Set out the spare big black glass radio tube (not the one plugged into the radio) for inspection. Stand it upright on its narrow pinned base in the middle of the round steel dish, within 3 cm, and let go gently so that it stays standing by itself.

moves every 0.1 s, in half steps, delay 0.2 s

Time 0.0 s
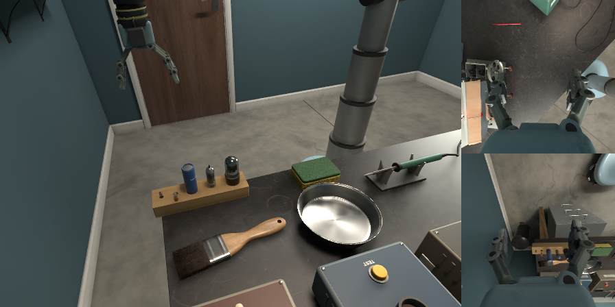C537 R446562407500600500596500527104e491478467 L736555396479590462419506558104e723532489

hold
R504500499501496502500
R507502495501492504500
R513504489502484506500
R517506483503476507500
R521506477504468511500 L501498502
R526508473503464514500
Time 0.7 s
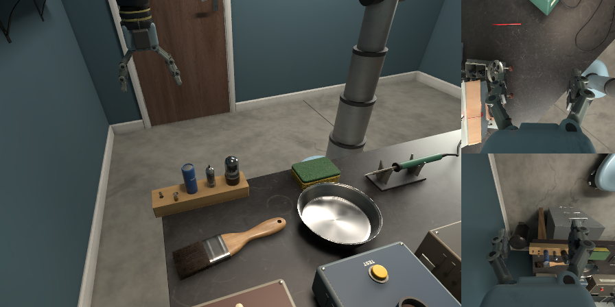C537 R449563405496600502591503540104e491479467 L736555396479590462419506558104e723532488

R527508470504464516500
R529508471504464516500
R529508469503464514500 L500500500
R529508471504462516500
R529508471502462516500
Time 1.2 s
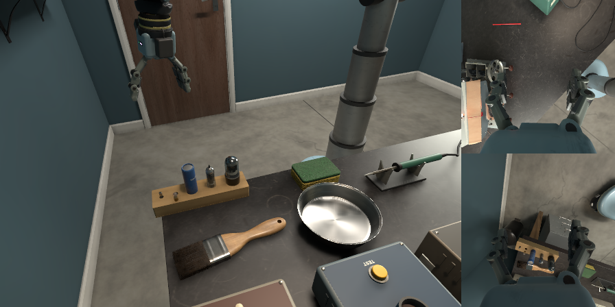C537 R456566397482598502572512568104e492484467 L736555396479590462419506558104e723532489

R531508470502464516500
R532508472504464516500
R532508472504464516500
R531508470503464518500
R533508470503464518500
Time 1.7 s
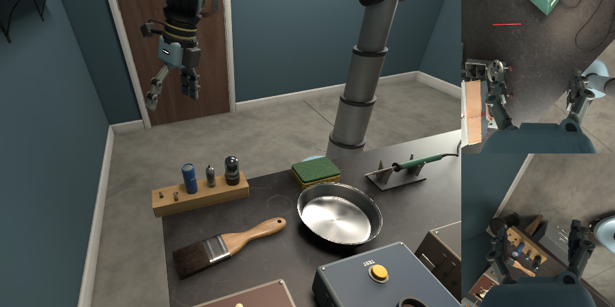C537 R463568390469595498546517587104e495492467 L736555396479590462419506558104e723532488

R534506472503464518500
R534506472501464519500
R536506471501464519500
R538506472503466518500
R538504472503466518500
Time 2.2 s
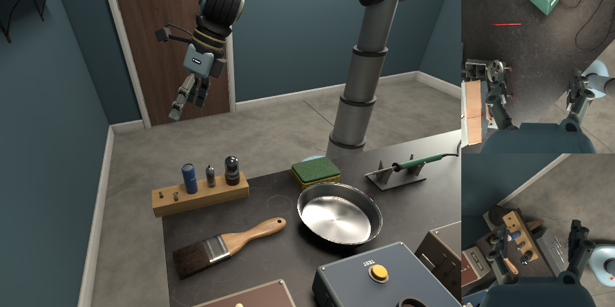C537 R473570381455588486509520598104e499501467 L736555396479590462419506558104e723532488

R538504472502466521500
R538504472502464521500
R541504473502466521500
R543504472502466521500
R543504472502466521500
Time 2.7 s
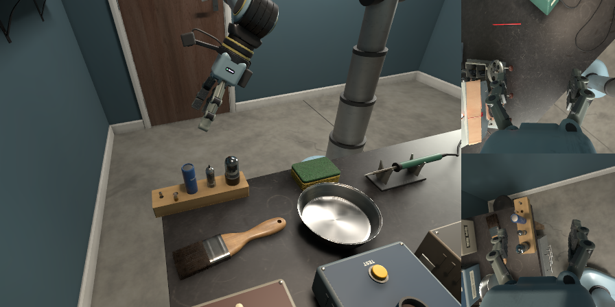C537 R482571375447581474478516596104e505512467 L736555396479590462419506558104e723532488

R543502472503466523500
R544502474501466523500
R544500476500468522500
R542500477502470521500
R536500482503476518500
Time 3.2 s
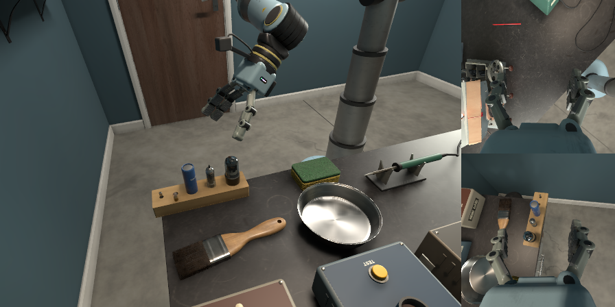C537 R493572367442570459448507585104e513522469 L736555396479590462419506558104e723532488

R529500486501480514500
R516500492499488509500
R506500498
hold
hold
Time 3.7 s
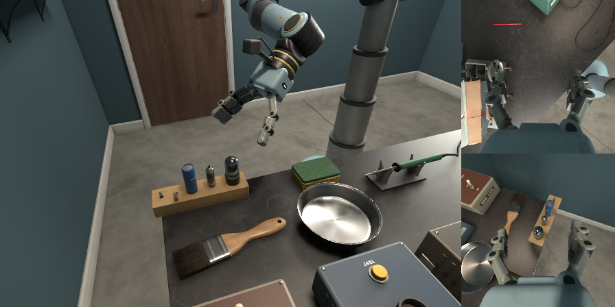C537 R499572364441564451435500576104e518527470 L736555396479590462419506558104e723532488

R500502500500500500460
R500512500502500499460
R499526498501500497460
R494544496499500498464
R493556492
R489562489
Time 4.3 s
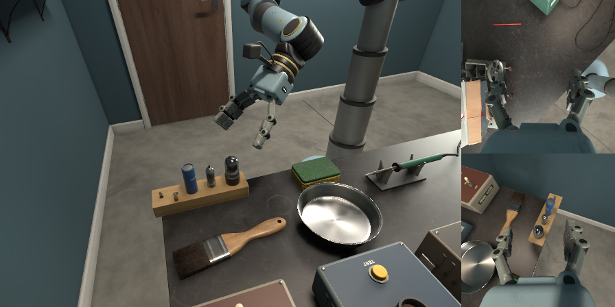C537 R499575364442565451435500576077e520528469 L736555396479590462419506558104e723532488

R487558488500500500500
R487546488
R488532492
R493516494
hold
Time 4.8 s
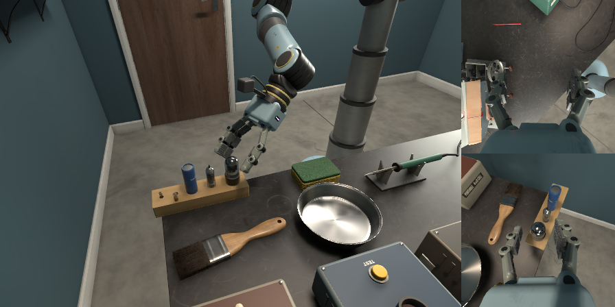C537 R496590361442565451436500576060e527532465 L736555396479590462419506558104e723532489

hold
hold
hold
R498498501500500500464
hold
hold
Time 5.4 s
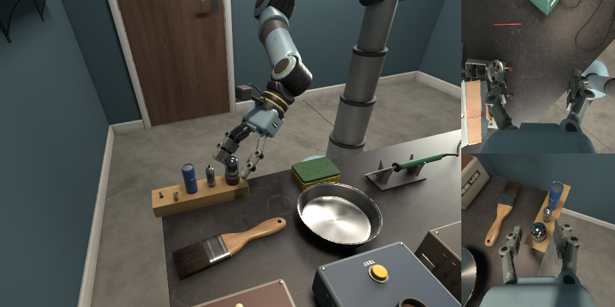C537 R496591360442565451435500576060e528532465 L736555396479590462419506558104e723532488

R501500502
hold
hold
R500498500
R500484500500500500495
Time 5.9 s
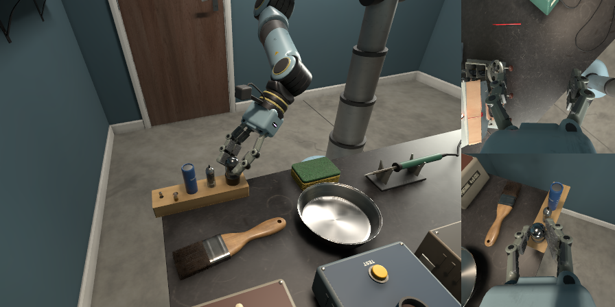C537 R496591360442565451435500576028e528532465 L736555396479590462419506558104e723532488

R502468499
R507448497
R519436493500498500500
R549446476500492500500
R577466461501486502500
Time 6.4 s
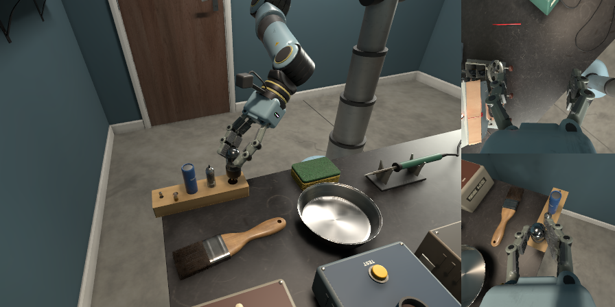C537 R497582360442565450435500576028e524530466 L736555396479590462419506558104e723532488

R595484452501482502500
R600494449500478500500
R601498451497474499500
R599498452498472501500
R599500452500474500500
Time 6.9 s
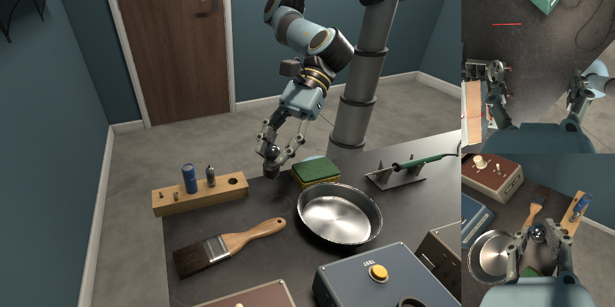C537 R523577347453565440422500562028e537535460 L736555396479590462419506558104e723532488

R597506453500478500500
R585522460499484498500
R567542469499490498500
R540550482
R519548493500498500500
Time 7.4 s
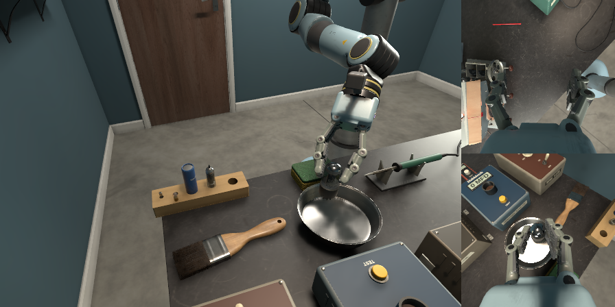C537 R543582336462565434413500550028e554537452 L736555396479590462419506558104e723532488

R504536499
R501524502
R499512503
hold
hold
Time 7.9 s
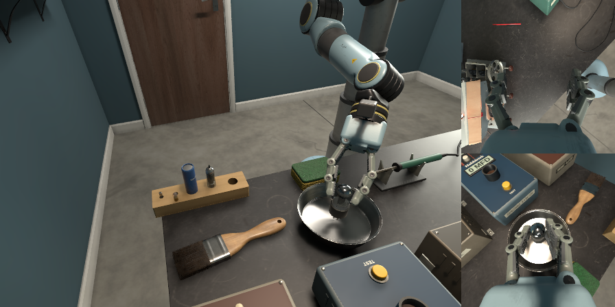C537 R546590335462565434413500549028e558537450 L736555396479590462419506558104e723532489

R498498501
hold
hold
R498498501
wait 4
R501502502
R501506502
R500506500
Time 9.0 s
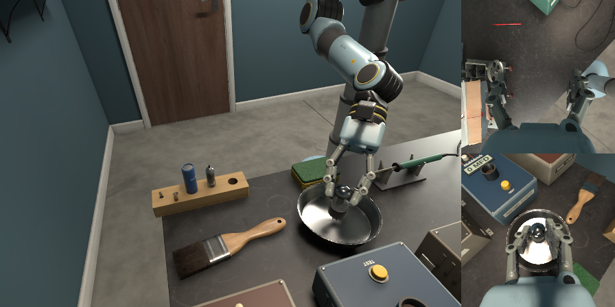C537 R546590335462565434413500549028e558537450 L736555396479590462419506558104e723532488

R498506501
R498506501
R501506502
R501506502
R500498500
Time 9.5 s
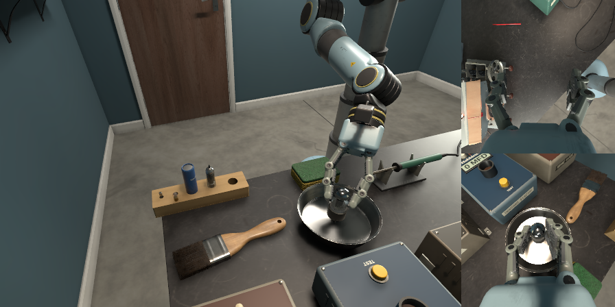C537 R545592335462565434413500549028e558537450 L736555396479590462419506558104e723532488

hold
hold
hold
hold
hold
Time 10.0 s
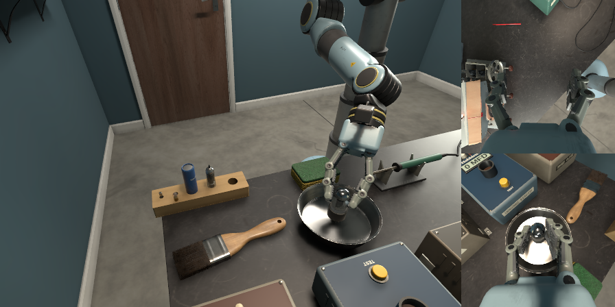C537 R545592335462565434413500549028e558537450 L736555396479590462419506558104e723532488

R500500500500500500539
hold
hold
R501498502
hold
hold
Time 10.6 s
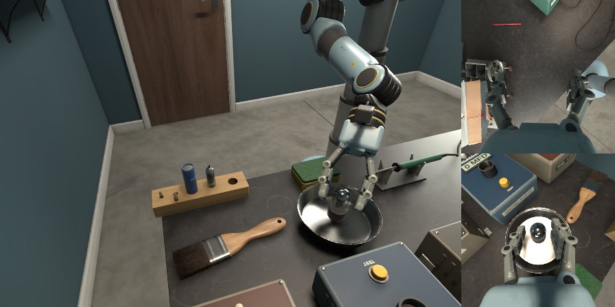C537 R546592335462565434413500549068e558537450 L736555396479590462419506558104e723532488

R502494506
R507484512
R512468525
R519452538
R525436546
